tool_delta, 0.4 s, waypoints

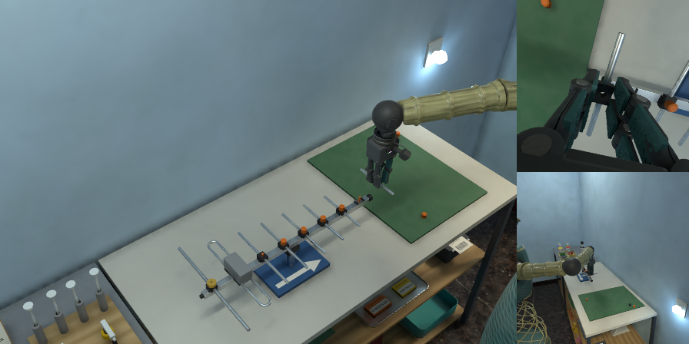R 355 1229 1350, 1 100 1, -80 1 -60, 21. Base. Camera 2231, 0 67 75, 100 0 0

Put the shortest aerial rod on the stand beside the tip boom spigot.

R507536495499500500479 B500500500
